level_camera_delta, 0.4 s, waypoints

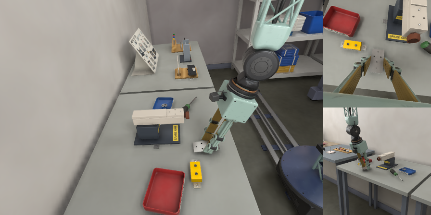R 124 531 482, -37 93 2, 6 0 100, 51. Camera 570, -7 58 81, 99 11 0

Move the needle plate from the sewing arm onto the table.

R500507500500500501497
